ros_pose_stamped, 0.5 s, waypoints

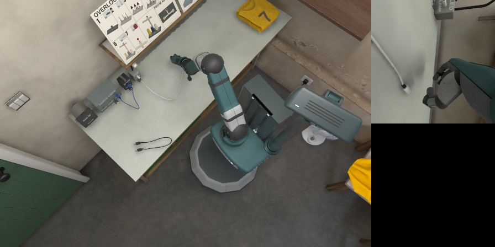R -40 -604 56, -58 -42 -70, 59 -81 0, 14, tips 18 26 106, 18 67 108, 6 44 74. Base. Camera 471 176 1583, -17 -26 -95, -80 60 -2
pose: {position: {x: -0.0396, y: -0.6041, z: 0.0563}, orientation: {x: 0.875, y: 0.287, z: -0.371, w: 0.121}}
gripper: {position: 0.0144}
thumb: {thumb_x: 0.0177, thumb_y: 0.0260, thumb_z: 0.1065}
index: {index_x: 0.0175, index_y: 0.0674, index_z: 0.1078}
middle: {middle_x: 0.0065, middle_y: 0.0435, middle_z: 0.0739}
base: {forward: 0.0000, left: 0.0000, turn_left: 0.000}

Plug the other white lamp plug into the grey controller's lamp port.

pose: {position: {x: -0.0579, y: -0.5787, z: 0.0173}, orientation: {x: 0.879, y: 0.273, z: -0.373, w: 0.115}}
gripper: {position: 0.0145}
thumb: {thumb_x: 0.0177, thumb_y: 0.0258, thumb_z: 0.1065}
index: {index_x: 0.0176, index_y: 0.0674, index_z: 0.1077}
middle: {middle_x: 0.0065, middle_y: 0.0437, middle_z: 0.0737}
